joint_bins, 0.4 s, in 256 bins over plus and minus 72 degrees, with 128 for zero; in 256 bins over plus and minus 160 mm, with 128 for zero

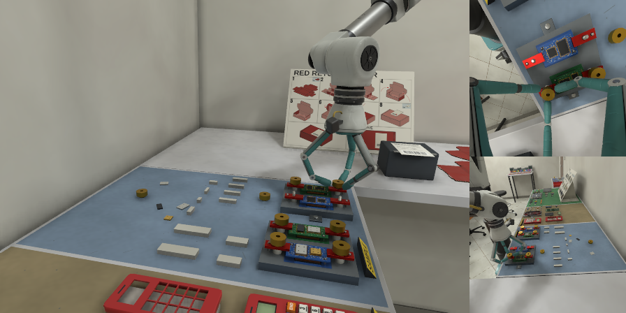R joints 16 91 -58 127 -117 57 -82, 225 -361 12, 0 0 -100, 59 -80 0, 30, tips 0 -21 167, 19 10 168, -18 10 168. Torso joints 493. Base. Camera 308 315 298, 21 -93 -30, -97 -22 2

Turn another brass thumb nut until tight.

126 128 130 128 128 128 44 43 128 129 128 127 128 128 129 128 128 128 128 128 128
